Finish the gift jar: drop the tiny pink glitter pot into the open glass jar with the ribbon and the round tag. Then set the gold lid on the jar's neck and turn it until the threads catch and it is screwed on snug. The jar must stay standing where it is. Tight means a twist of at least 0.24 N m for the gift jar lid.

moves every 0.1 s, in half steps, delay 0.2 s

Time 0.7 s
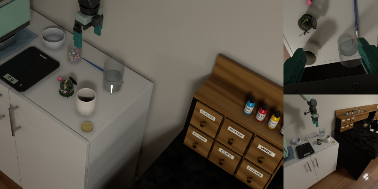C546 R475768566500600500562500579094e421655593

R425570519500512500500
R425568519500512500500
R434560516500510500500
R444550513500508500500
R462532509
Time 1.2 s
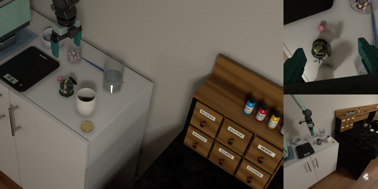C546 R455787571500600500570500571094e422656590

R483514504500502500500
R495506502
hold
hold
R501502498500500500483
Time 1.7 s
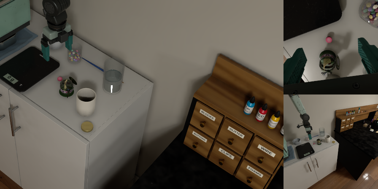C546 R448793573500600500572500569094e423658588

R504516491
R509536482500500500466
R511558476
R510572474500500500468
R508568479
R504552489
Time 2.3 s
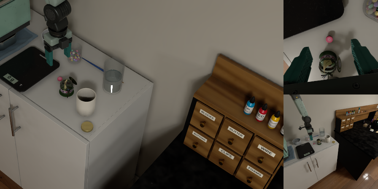C546 R450800569500600500573500569064e428664583

R502532494
R501514498
hold
hold
hold
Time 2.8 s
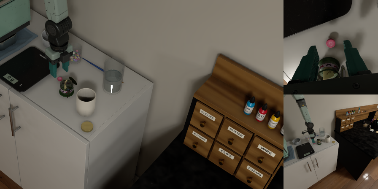C546 R451812566500600500573500569047e434674577

R500514500500500500495
R501530498500500500490
R501536498
R501532498
R500524500
R500512500
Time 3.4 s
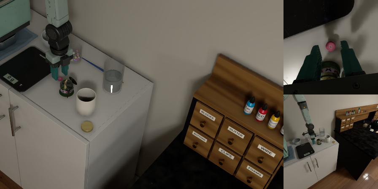C546 R451817566500600500573500569037e437679575

hold
R500500500
R500500500500500500480
hold
hold
hold
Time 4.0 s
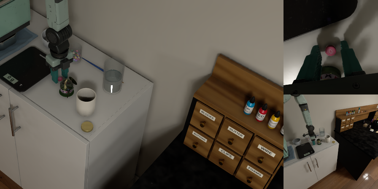C546 R451821566500600500573500569037e438682574

R500500500500500500493
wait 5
R500478500500498500500
R500456500500492500500
R501444496500470500500
R502442494499448502500
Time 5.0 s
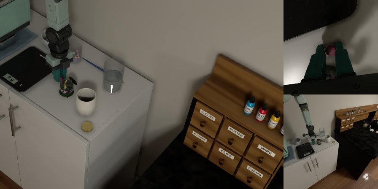C546 R451819566500600500572500569020e437680575

R504448489499438502500
R508454484500436500500
R511462476502436501500
R514466469500434500500
R516474463500436500500
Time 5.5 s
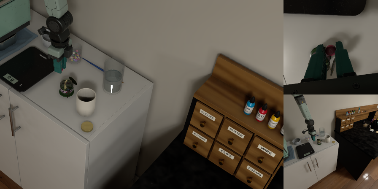C546 R452805564500600500536500593020e429669576

R519482460500438500500
R519490460500448500500
R517496466500460500500
R511498476500476500500
R504500489500490500500
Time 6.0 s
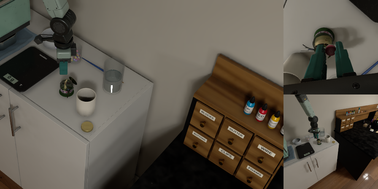C546 R457799554500600500480500598020e421668568

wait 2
R500500500500500500500
hold
R502504501
R508516501
R517530500
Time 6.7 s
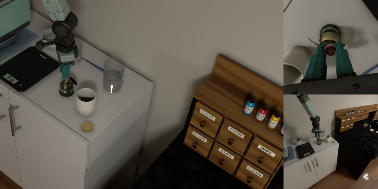C546 R458798551500600500468500595020e420669565

R515536501
R508532501
R504522500
R503512499500500500514
hold
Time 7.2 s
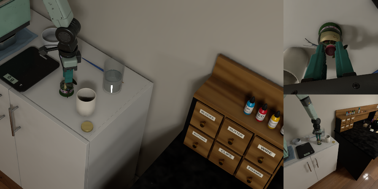C546 R461805551500600500468500595020e424675564

R500500500
hold
hold
hold
R501476496500498500500
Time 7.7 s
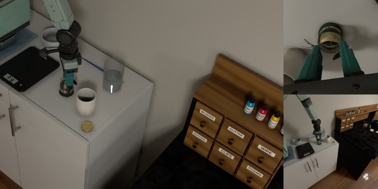C546 R461807551500600500468500595034e425676563

R504454489500494500505
R518450462500478500500
R532462431500460500510
R540480415500448500500
R543494407500440500506
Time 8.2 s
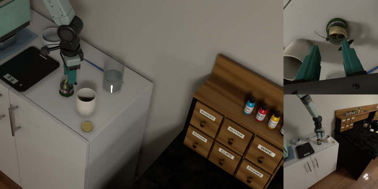C546 R464798545500600500457500590044e421672562

R543500407500434500500
R543502407500434500506
R544508405501436498500
R542520411501444498504
R531548435498460499500
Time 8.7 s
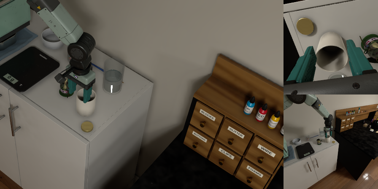C546 R476797520499600500415499553056e417687548

R520576458498476499500
R511582483
R504566495
R502538501498500499500
R502518501
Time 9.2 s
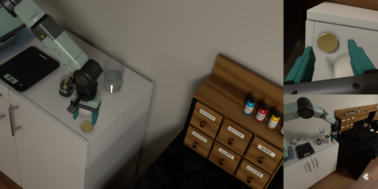C546 R481812508500600501404499529060e421709541

hold
R500500500
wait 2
R507518503
R513534505500500500497
R509530505
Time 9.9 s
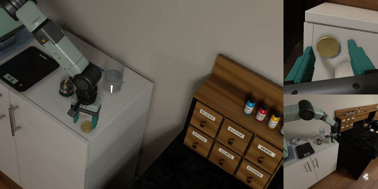C546 R481816508500600500404500529060e422713541

R504512500
hold
R500502500
R500500500500500500475
hold
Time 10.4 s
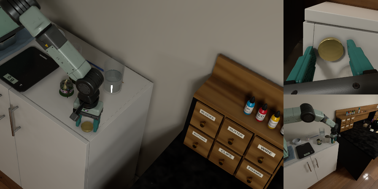C546 R483821508500600500404500529057e424718542

hold
hold
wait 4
R500476500
R500448500
R499422502
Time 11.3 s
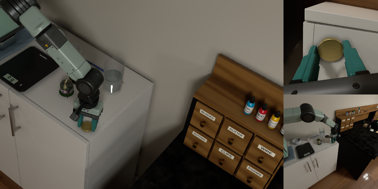C546 R483821508500600500404500529044e424718542

R495408507
R484410526
R470430551
R460462573
R453490585e472432517
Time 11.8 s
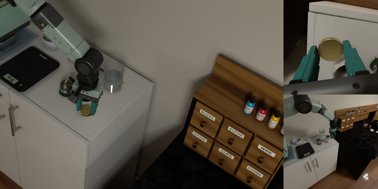C546 R481800512500600500404500529044e420701543

R449502592
R449502590
R449502590
R452504589
R459504574
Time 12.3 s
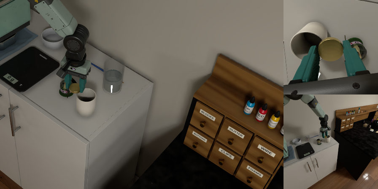C546 R468797535500600500404500529044e413681549

R467502560
R483500534
R493500514
R497502503
hold
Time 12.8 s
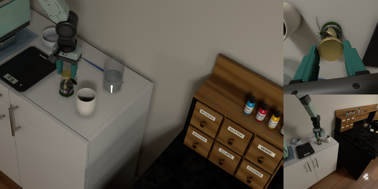C546 R460798551500600500404500529044e414672557

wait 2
R500518500
R500534500
R500540500
R500538500
R500526500
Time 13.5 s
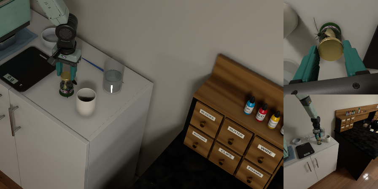C546 R460801551500600500404500529044e416674556

R500514500
R500508500
R500506500500504500500
R499508502500516500500
R497510501500528500500
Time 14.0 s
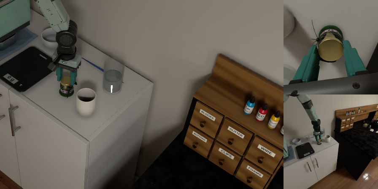C546 R460807551500600500404500529044e419678556

R499506502500540500500
R497506501500548500500
R497506501500542500500
R499506502500528500500
R499506502500514500500
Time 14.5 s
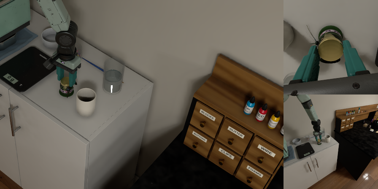C546 R460808551500600500416500554044e421678558

hold
R499506502500502500500
hold
hold
R499504502
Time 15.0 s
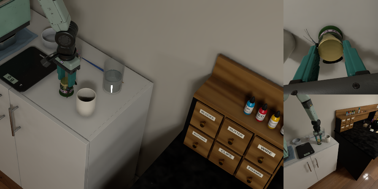C546 R460808551500600500424500565044e422677559

R500502500500500500510
R500500500500500500507
hold
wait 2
R500492500
R500484500
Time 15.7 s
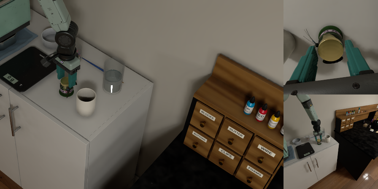C546 R460808551500600500424500565051e422677559

R500486500
R500494500500500500469
hold
hold
hold
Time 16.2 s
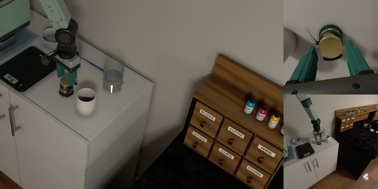C546 R460806551500600500424500565051e421676560

hold
hold
hold
R500506500
R498510499
R497512501500504500500
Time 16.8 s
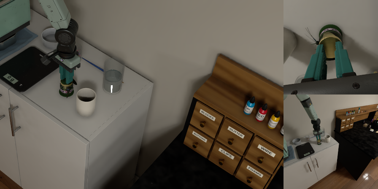C546 R460806551500600500424500565020e421676560

R497510501500510500500
R499512504500520500500
R497512503500532500500
R497512503502550501500
R497512501502566501500
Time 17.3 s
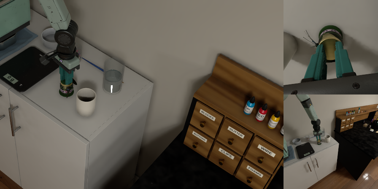C546 R459807551500600499432501573020e422676560

R497512503500584500500
R497512503500596500500
R497512501502602501500
R497512501502600501500
R497512501499602502500
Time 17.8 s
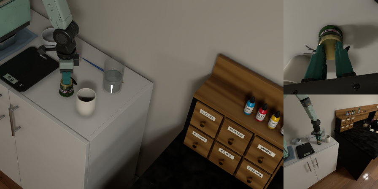C546 R460807551501600500495500600020e426675565

R497512501499602502500
R497512501500604500500
R497512501500602500500
R497512501502604501500
R497512503502604501500
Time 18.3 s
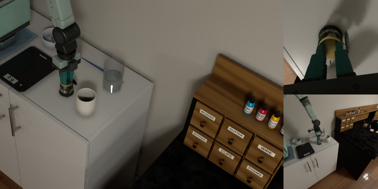C546 R460807551500600500577500564020e432675572

R497512503500604500500
R497512503499604502500
R497512503501604503500
R497512503502600501500
R497512503500602500500
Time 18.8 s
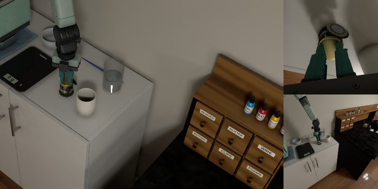C546 R460807551500600500597500475020e437676580

R497512503500602500500
R497512503502590501500
R497512503501576503500
R497512503499560502500
R497512503500542500500
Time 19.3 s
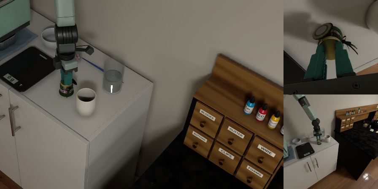C546 R460807551501600500543500410020e442678587

R497512503502528501500
R497512503501516503500
R497512503499510502500
hold
hold
